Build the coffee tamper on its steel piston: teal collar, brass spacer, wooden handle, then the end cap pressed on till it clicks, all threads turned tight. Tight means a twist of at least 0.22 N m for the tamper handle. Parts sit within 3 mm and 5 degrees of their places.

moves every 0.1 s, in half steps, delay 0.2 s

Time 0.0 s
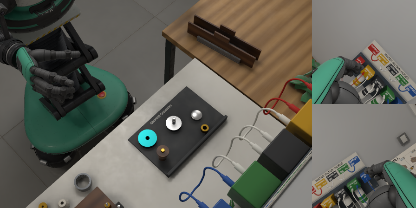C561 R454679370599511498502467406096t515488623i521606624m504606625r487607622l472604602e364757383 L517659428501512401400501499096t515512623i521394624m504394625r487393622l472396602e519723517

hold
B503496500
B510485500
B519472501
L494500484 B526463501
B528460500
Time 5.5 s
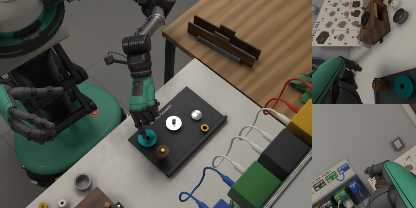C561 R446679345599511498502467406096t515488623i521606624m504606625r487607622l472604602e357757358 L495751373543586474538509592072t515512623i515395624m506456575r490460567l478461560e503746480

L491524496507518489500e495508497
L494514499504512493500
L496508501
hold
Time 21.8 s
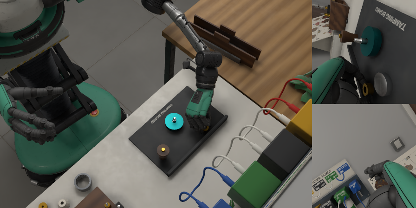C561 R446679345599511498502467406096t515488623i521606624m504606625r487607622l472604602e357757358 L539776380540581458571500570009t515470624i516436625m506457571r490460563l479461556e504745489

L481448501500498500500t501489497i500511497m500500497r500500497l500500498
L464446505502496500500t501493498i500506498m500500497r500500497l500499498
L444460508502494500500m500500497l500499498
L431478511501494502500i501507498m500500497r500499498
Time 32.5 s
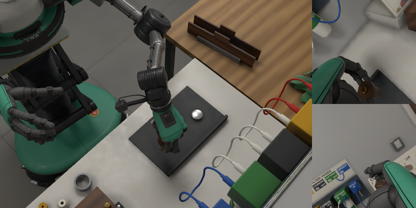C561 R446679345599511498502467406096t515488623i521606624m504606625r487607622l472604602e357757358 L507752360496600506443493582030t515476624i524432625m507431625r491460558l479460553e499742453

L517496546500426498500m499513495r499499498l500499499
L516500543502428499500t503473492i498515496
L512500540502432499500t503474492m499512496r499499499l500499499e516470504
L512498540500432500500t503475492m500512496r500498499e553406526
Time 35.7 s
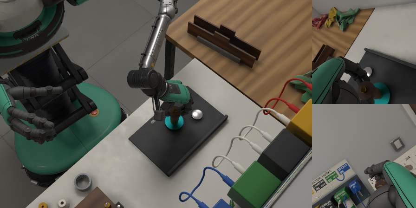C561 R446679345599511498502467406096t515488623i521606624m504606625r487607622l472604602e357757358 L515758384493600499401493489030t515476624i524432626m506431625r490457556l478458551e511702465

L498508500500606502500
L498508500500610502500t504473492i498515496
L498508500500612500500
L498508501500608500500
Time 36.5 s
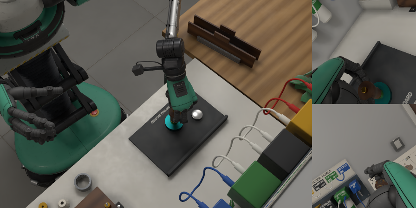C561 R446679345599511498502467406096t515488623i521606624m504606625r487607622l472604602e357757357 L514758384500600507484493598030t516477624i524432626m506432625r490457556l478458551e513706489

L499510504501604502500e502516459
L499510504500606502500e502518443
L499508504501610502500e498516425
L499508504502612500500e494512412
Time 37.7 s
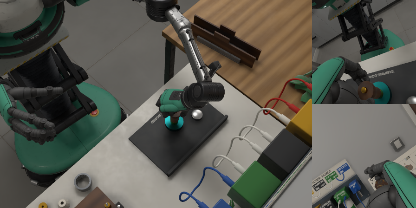C561 R446679345599511498502467406096t515488623i521606624m504606625r487607622l472604602e357757358 L515758384505600495579492439030t515477624i524432626m505432625r490457556l478458551e504707446

L504504501502566500500
L502504500502542500500e493484488
L502506500
hold
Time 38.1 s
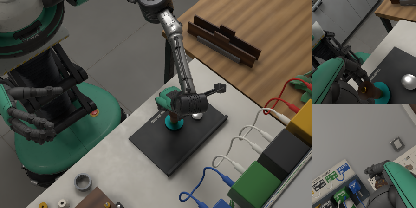C561 R446679345599511498502467406096t515488623i521606624m504606625r487607622l472604602e357757358 L515759384502600494541493409030t515477624i524432626m505432625r490457556l478458551e501701442

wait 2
L500504500t500486497i499508498m500505499
L500502500t501500500i500501500m500501500
Lt500501500i500499500m500499500
L500500498500498500500t500501500i500498500m500498500
L500500498500480500500t500501500i500498500m500498500
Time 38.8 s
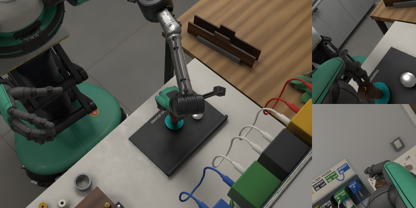C561 R446679345599511498502467406096t515488623i521606624m504606625r487607622l472604602e357757358 L515759384503600494540493408033t516479624i524431626m505431625r490457556l478458551e501700442

L498498500500458500500t500502500i500498500m500498500
L500498500498432500500t500506500i499491500m500492500r500502504l501502502
L500500500498412500500t500505500i500493499m501493500l501502503e518506527
L500500500500396500500t500503500i500496499m501497500r500502507l500502506
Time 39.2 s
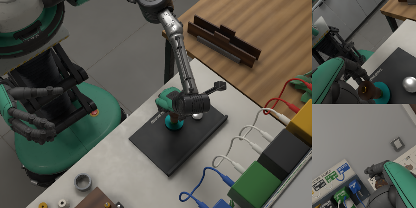C561 R446679345599511498502467406096t515488623i521606624m504606625r487607622l472604602e357757358 L515758384505600495565493424040t515481624i524426626m505426625r490457557l478459552e502702443

L500500500500388500500r500500504e532498568
L500500500498384501500r500500503
L500498500498384501500i500501500r500500502l501500502
L500498500498384500500r500500502e527490606
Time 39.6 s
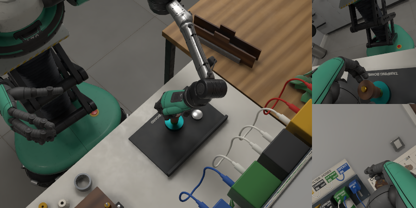C561 R446679345599511498502467406096t515488623i521606624m504606625r487607622l472604602e357757358 L515759384508600500600492494047t515484624i524422625m506423625r490459563l478461557e508702456

L500498500498384500500r500500502l501500502
L500498502496384499500l500500501
L500500502496384499500r500501501e503482592
L500498500496394501500
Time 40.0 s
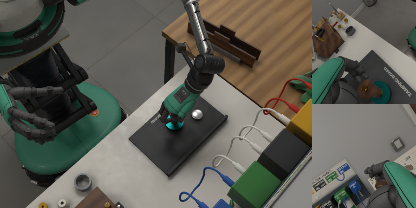C561 R446679345599511498502467406096t515488623i521606624m504606625r487607622l472604602e357756358 L515759384506600507569491572046t515484624i524423625m506423625r490459565l479461559e513700477

L498498500496406501500e494470546
L498498500498410500500
L498498500498412500500
Re500500498 L498500500500412498500e501506502
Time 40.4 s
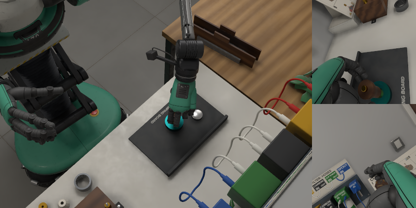C561 R446679345599511498502467406096t515488623i521606624m504606625r487607622l472604602e357756358 L515758384500600508502492600046t515484624i524423625m506423625r490460566l479461559e512694488

Re501500496 L500500500500406498500e505524487
L502500500500398498500
L500498498500392498500
L500498500500388498500
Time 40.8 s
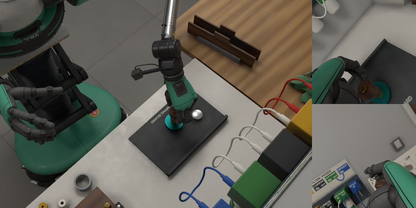C561 R446679345599511498502467406096t515488623i521606624m504606625r487607622l472604602e357756358 L515759384495600506437492578046t515484624i524423625m506423625r490460566l479461559e512696485

L500498500500384498500e490480411
L500498500502384499500
L500498502502384499500e477486403
L498500501502384499500
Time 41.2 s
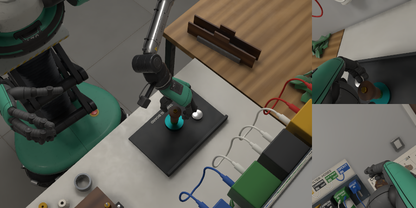C561 R446679345599511498502467406096t515488623i521606624m504606625r487607622l472604602e357756357 L515758384492600499400492504046t515484624i524423625m506423625r490460566l479461559e510693468

L498498501502388499500e473504419
L495500503502396500500e473506427
L498498501502412500500e475498446
L498498500502434500500e475488459
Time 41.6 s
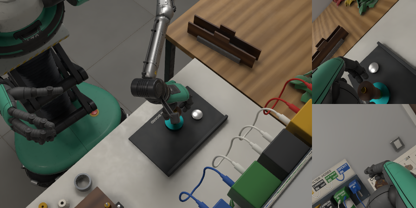C561 R446679345599511498502467406096t515488623i521606624m504606625r487607622l472604602e357756358 L515759384495600494429493430046t515484624i524423625m506423625r490460566l479461559e505693452

L498498501502460500500
hold
hold
L502500500500500500500t500499500
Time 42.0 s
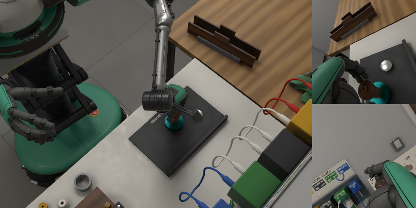C561 R446679345599511498502467406096t515488623i521606624m504606625r487607622l472604602e357756357 L514758384497600494456493410046t515484624i524423625m506423625r490460566l479461559e502691446

Lt500494500i500506500m500506500
Lt500488500i500511500m500512500
L498500500t500495500i500502500m500502500
Lt501486497i499505499m500505498r500500498l500500498
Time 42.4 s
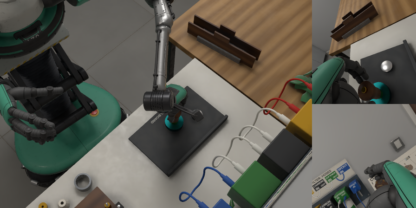C561 R446679345599511498502467406096t515488623i521606624m504606625r487607622l472604602e357756357 L515758384497600494456493410035t515479625i524429625m506429625r490460566l479461559e502692446

Lt502476492i498510497m500511495r500500497l501500497
Lt502471490i498514496m499514494r500500497
L500502502t501482495i499510498m499510497r500500497l501499497
L500506502t501483495i499509498r500500497
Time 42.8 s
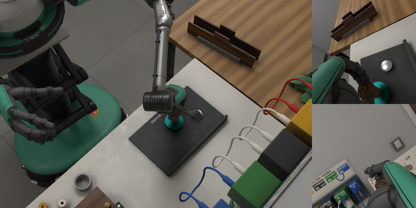C561 R446679345599511498502467406096t515488623i521606624m504606625r487607622l472604602e357756357 L515759384497600494456494410030t516475624i524430625m506429624r490460563l479461557e501692446

L500508502500512500500r500500497l500500498e501496504
L500510500500532500500t501479494i499510498m500510497r500500497l500500498e503488513
L502510500500558502500t501476492i499511497m500511496l500500498e511488523
L502510500501582502500t501473491i498513497m500512496r500499498l500499498e516484541
L502510500502598500500r500499498e523484557
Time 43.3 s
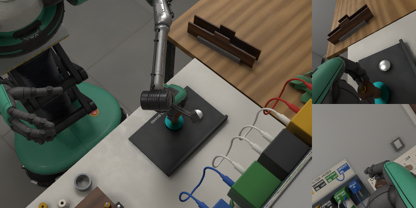C561 R446679345599511498502467406096t515488623i521606624m504606625r487607622l472604602e356756358 L514759384497600494442493419030t516475624i524430625m505430624r490460559l479460554e502689449

L502510500500610500500l500499499e524486574
L502510500500614502500r499499499l500499499e525494581
L502510500501616502500e523500588
L502512500502616500500e520512590
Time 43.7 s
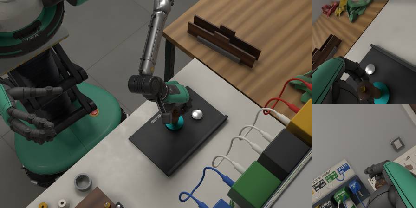C561 R446679345599511498502467406096t515488623i521606624m504606625r487607622l472604602e357756358 L514759384494600498402493479030t515475624i523431625m505430624r490459557l478459552e507686463

L500512502500616500500i499512497r500498499e518522593
L500512502500612500500e512526582
L501512502500606502500e508530566
L501512502501602502500e505526547
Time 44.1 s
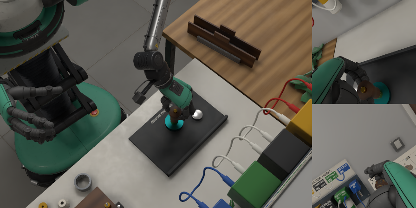C561 R446679345599511498502467406096t515488623i521606624m504606625r487607622l472604602e357757357 L514759384495600504420493559030t515475624i523431625m505430624r490457556l478459551e511689481

L501512502500596500500
L502512500500590500500
L502512500500588502500
L502512500501590502500
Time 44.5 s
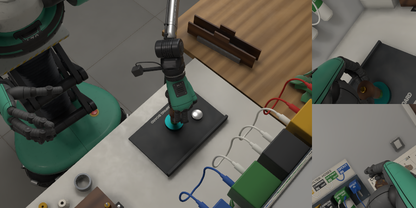C561 R446679345599511498502467406096t515488623i521606624m504606625r487607622l472604602e357756357 L514759384500600507480493598030t515475624i523431625m505430624r490457556l478459551e512694488

L504514501501592502500
L502514500502602500500
L501514502502612500500
L501512502501616502500t500473491e494516410
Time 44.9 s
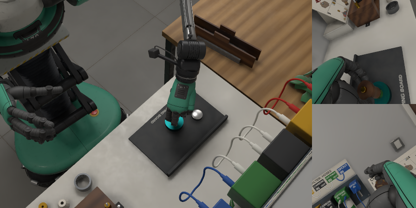C561 R446679345599511498502467406096t515488623i521606624m504606625r487607622l472604602e357756357 L514759384504600506545493589030t516475624i523431625m505430624r490457556l478459551e513700481

L502512500501616502500e486512400
L500512500502616500500e477510395
L500512500502616500500e471512396
L500512500502616500500e465508402
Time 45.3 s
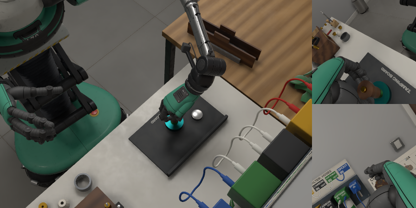C561 R446679345599511498502467406096t515488623i521606624m504606625r487607622l472604602e357756358 L515759384507600501597493525030t515475624i523431625m505430624r490457556l478459551e510703462

L500510500502616499500e463504418
L500510500502610499500e465498435
L500510500504598499500e473498454
L500510500502576499500e485494471
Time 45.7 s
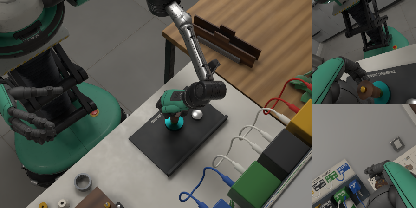C561 R446679345599511498502467406096t515488623i521606624m504606625r487607622l472604602e357756358 L515759384506600495583492444030t515475624i523431625m505430624r490457556l478459551e503703445

L498510500502554500500
L498510500502530500500
hold
hold
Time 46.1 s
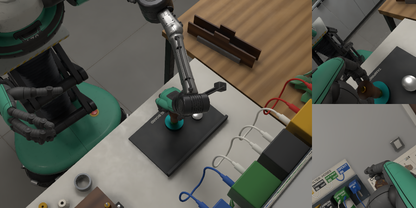C561 R446679345599511498502467406096t515488623i521606624m504606625r487607622l472604602e357756358 L515759384503600494546493411030t515475624i523431625m505430624r490457556l478459551e501702441

L500506500t500481495i499509498m501508498
L500504500t500494499i500503500m500502500
L498502500t500501500i500499500m500499500
L498500501500496500500t500501500i500499500
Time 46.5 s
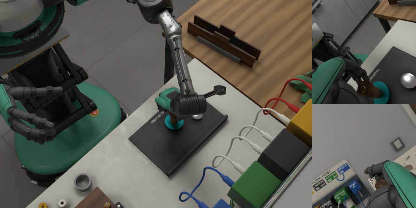C561 R446679345599511498502467406096t515488623i521606624m504606625r487607622l472604602e357756358 L515759384503600494544493411030t515476624i524430625m506430624r490457556l478459551e501701441

L500500500500480500500t500501500i500498500m500498500
L500498500500460500500t500501500i500497500m500498500
L498498500498434500500t500506500i500495500m500495500r500501502l500501501
L500500500498412500500i500495500r500503503e520504534
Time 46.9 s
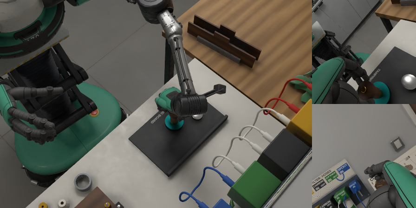C561 R446679345599511498502467406096t515488623i521606624m504606625r487607622l472604602e357756357 L515759384504600495553493415035t515478624i524428625m505428624r490457556l478459551e501702442

L501500502500396500500t500504500i500497500r500503504l501502505
L500500500500388500500m501499501r500501506l501501504
L500500500498386500500m501499501r500500505e537500590
L500498500498386500500r500501503l500500502
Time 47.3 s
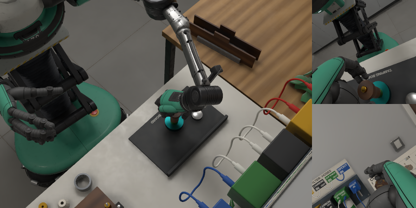C561 R446679345599511498502467406096t515488623i521606624m504606625r487607622l472604602e357756357 L515759384507600499594493467045t515484624i524423625m506424624r490460560l479461554e507704452

L500498502498384501500r500500502e525486603
L500498500496384501500r500500502l500500502
L502498500496384499500
L500500502498386500500l500500502e503484587
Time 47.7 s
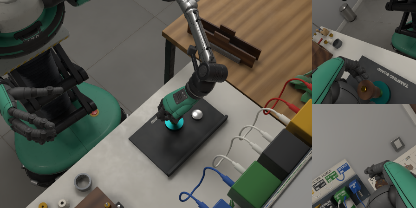C561 R446678345599511498502467406096t515488623i521606624m504606625r487607622l472604602e357756358 L515759384507600505586492550046t515484624i524423625m506423625r490460564l478461557e512701473

L500498500496396499500
L500498498496406499500e494474546
L499496498498412500500
L498498501498412500500l501500500
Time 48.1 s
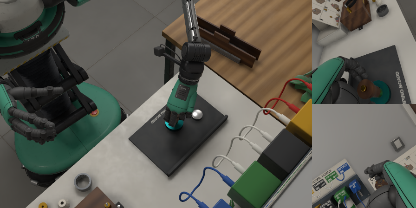C561 R446679345599511498502467406096t515488623i521606624m504606625r487607622l472604602e357757357 L515759384502600508524492597046t515484624i524423625m506423625r490460566l478461559e512697487

L498502501500412500500e500496500
Re501502502 L500500500500406500500e504520484
L502500499500396498500
L502496499500388498500
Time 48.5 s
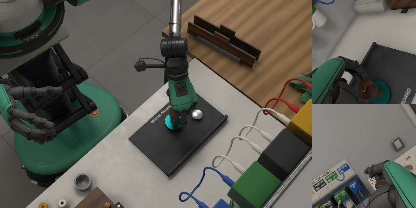C561 R446679345599511498502467406096t515488623i521606624m504606625r487607622l472604602e357757357 L514759384496600507460492591046t515484624i524423625m506423625r490460566l479461559e512697487

L498500501500386498500
L498500500500386498500
L500500500502384499500e482482400
L500500502502384499500
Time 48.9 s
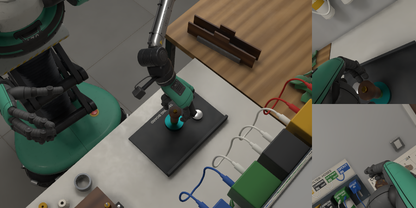C561 R446679345599511498502467406096t515488623i521606624m504606625r487607622l472604602e357757358 L515759384493600501406493533046t515484624i524423625m506423625r490460566l479461559e512695473

L500496502502386499500e475498411
L497500503504390501500e473500421
L496500501504398501500e469492428
L496498499502416500500e471486445
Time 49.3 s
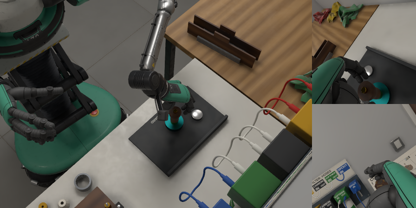C561 R446679345599511498502467406096t515488623i521606624m504606625r487607622l472604602e357757358 L515759384494600495413492451046t515484624i524423625m506423625r490460566l479461559e506694455

L498498500500436500500e477486461
L500496502500462500500
L500500502
hold
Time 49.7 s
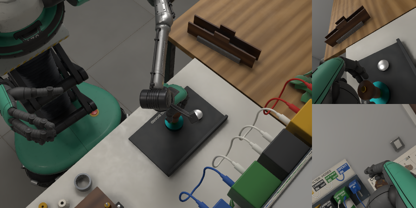C561 R446679345599511498502467406096t515488623i521606624m504606625r487607622l472604602e357757357 L515759384497600493454493412046t515484624i524423625m506423625r490460566l479461559e502691446

hold
Lt500499500m500501500
Lt500493500i500506500m500507500
Lt500488500i500511500m500512500
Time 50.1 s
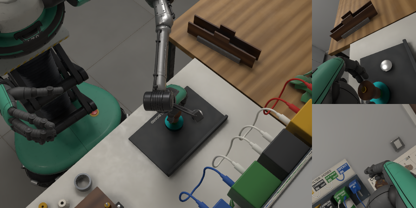C561 R446679345599511498502467406096t515488623i521606624m504606625r487607622l472604602e357757357 L515759384497600494456493410046t515484624i524423625m506423625r490460566l479461559e502692446

Lt500498500i499500500m500501500
Lt501492498i499502499m500503498r500500499l500500499
Lt502480494i499508498m499509496r500500497l500500497
Lt503470491i499514497m499514495
L500502500t502473491r500500497l501500497
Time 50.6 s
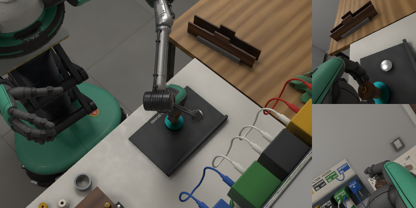C561 R446679345599511498502467406096t515488623i521606624m504606625r487607622l472604602e357757357 L515759384497600494456493410033t515477624i523428625m506429625r490460565l479461559e502692446

L500506500t502472491i498515497m500515495r500500497
L500508502500514500500l501499498
L500510502500534500500m500515495r500500497l500500498
L502512500500560500500t502471490l500500498e510484527
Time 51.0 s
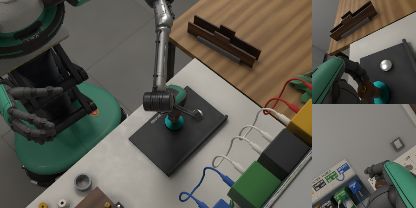C561 R446679345599511498502467406096t515488623i521606624m504606625r487607622l472604602e357757357 L515759384497600494455493411031t516475624i523430625m506430625r490460561l479460555e502692446

L502512500502582500500r500499497l500500498e514482541
L502510500502600500500e521482557
L502512499501610502500e523486572
L502512500501616502500r499499499l500499499e525496581
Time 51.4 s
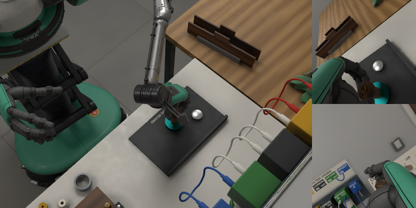C561 R446679345599511498502467406096t515488623i521606624m504606625r487607622l472604602e357757358 L514759384495600496418494443030t516476624i523430625m506430625r490460558l479460553e505688455

L500512500500616500500e524504591
L500512500500616500500e520514590
L500512500501616502500r500498499l500499499e517522589
L500512500501612502500e511524579
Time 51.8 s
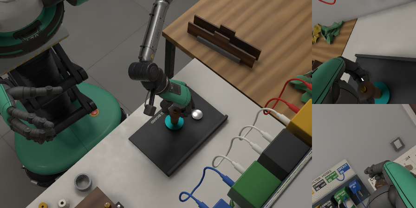C561 R446678345599511498502467406096t515488623i521606624m504606625r487607622l472604602e357757358 L514759384494600502403493523030t516476624i523431625m506430625r490459557l478459552e510687473

L500514502500608500500e506526564
L500514502500602500500e505526547
L500514502500594502500
L500514502500590502500
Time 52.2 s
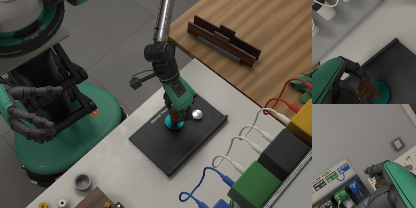C561 R446679345599511498502467406096t515488623i521606624m504606625r487607622l472604602e357757358 L514759384497600507450493586030t516476624i523430625m506430625r490457556l478458551e511692486

L501514502500590502500
L500514502501590502500
L500514502502592500500
L500514502502602500500
